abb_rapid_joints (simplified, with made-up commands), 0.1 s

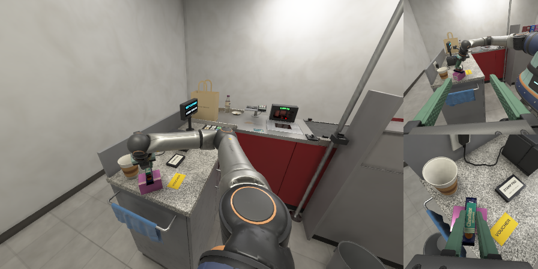R joints 82 72 -79 111 -125 90 82, 485 -432 126, 41 -39 -83, -70 -71 -1, 21. L joints 52 35 -20 96 -56 83 -46, 427 90 312, -14 -98 -17, -99 14 -2, 80. Torso joints 339. Camera 75 -85 529, 34 -82 -45, -92 -38 0
T_ROB_R: MoveAbsJ [81.9,71.9,-78.8,111.2,-125.1,89.5,82.4], v10, fine, tool0;
T_ROB_R: g_MoveTo 20.8;
T_ROB_L: MoveAbsJ [51.7,35.2,-19.7,95.8,-55.9,83.0,-46.4], v10, fine, tool0;
T_ROB_L: g_MoveTo 80.0;
Set_torso [338.9];

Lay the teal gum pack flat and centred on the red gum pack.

T_ROB_R: MoveAbsJ [81.3,72.0,-79.1,111.1,-125.6,88.8,82.7], v30, fine, tool0;
T_ROB_R: g_MoveTo 18.9;
